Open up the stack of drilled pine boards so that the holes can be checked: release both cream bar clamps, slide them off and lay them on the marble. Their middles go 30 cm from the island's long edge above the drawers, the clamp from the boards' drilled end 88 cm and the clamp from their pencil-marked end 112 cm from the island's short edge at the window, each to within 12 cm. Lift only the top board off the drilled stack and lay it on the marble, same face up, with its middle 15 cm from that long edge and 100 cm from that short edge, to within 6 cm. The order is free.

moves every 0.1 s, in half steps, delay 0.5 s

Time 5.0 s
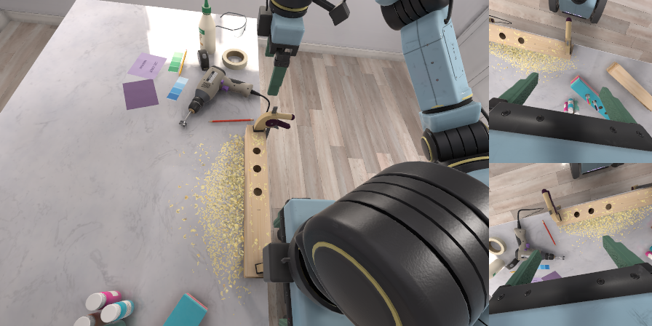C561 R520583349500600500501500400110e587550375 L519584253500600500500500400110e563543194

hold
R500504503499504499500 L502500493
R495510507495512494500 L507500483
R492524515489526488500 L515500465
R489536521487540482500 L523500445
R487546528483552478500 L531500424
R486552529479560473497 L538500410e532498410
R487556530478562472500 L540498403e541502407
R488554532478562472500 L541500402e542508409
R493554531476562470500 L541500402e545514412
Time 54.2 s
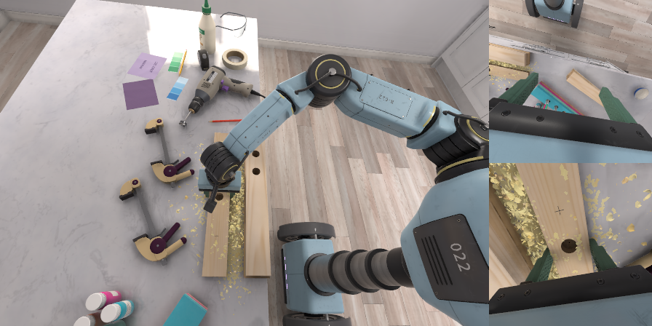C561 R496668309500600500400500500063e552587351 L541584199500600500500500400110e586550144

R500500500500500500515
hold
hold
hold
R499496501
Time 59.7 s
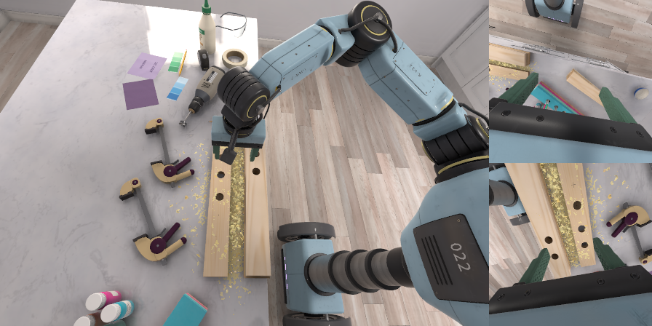C561 R504626320500600500400500500078e565567365 L541584199500600500500500400110e586550144

hold
hold
hold
hold
hold
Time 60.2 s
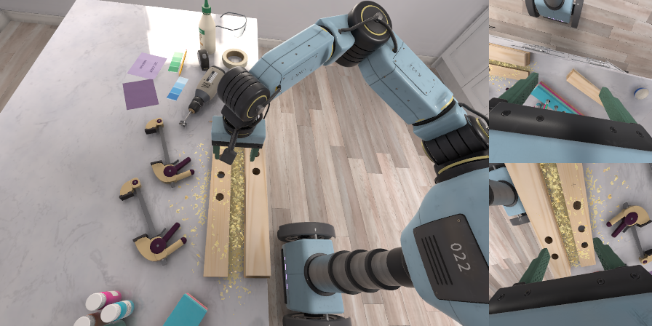C561 R504626320500600500400500500078e565567365 L541584199500600500500500400110e586550144

hold
hold
hold
hold
hold
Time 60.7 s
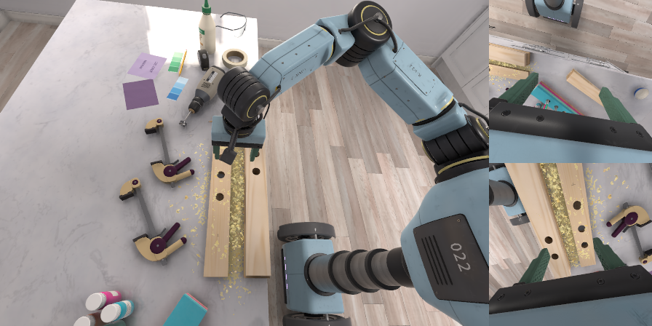C561 R504626320500600500400500500078e565567365 L541584199500600500500500400110e586550144

hold
hold
hold
hold
hold
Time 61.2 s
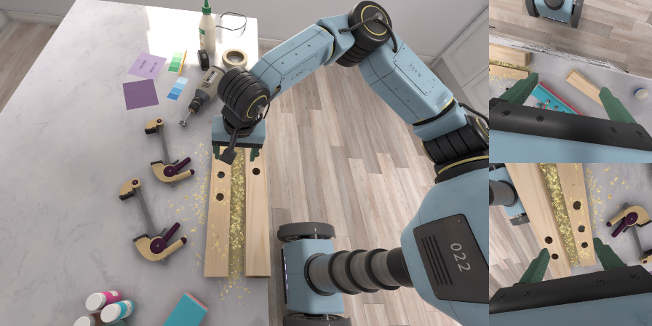C561 R504626320500600500400500500078e565567365 L541584199500600500500500400110e586550144

hold
hold
hold
hold
hold
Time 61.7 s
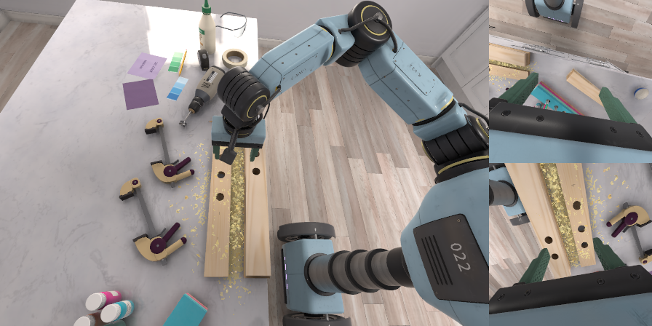C561 R504626320500600500400500500078e565567365 L541584199500600500500500400110e586550144

hold
hold
hold
hold
hold
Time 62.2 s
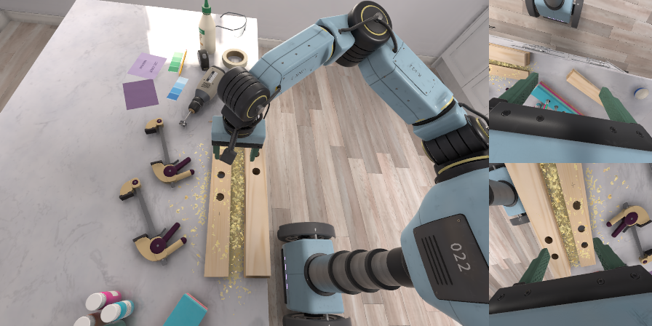C561 R504626320500600500400500500078e565567365 L541584199500600500500500400110e586550144

hold
hold
hold
hold
hold
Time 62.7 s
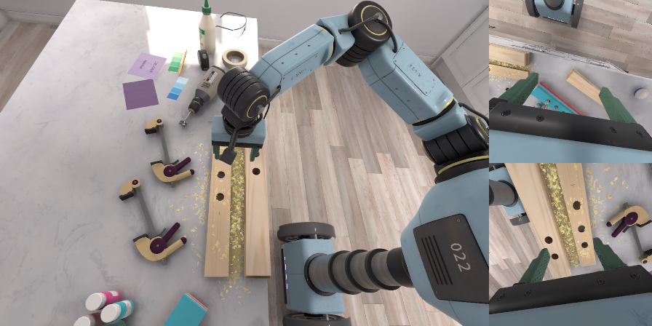C561 R504626320500600500400500500078e565567365 L541584199500600500500500400110e586550144

hold
hold
hold
hold
hold
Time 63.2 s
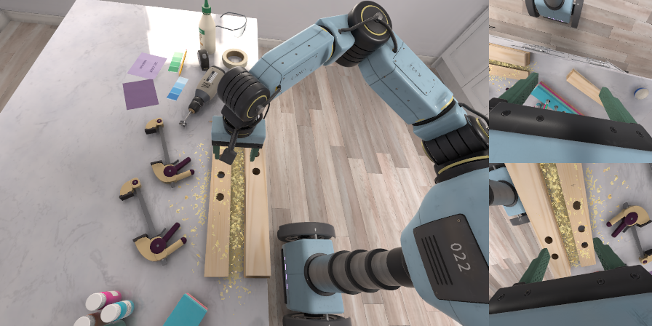C561 R504626320500600500400500500078e565567365 L541584199500600500500500400110e586550144

done
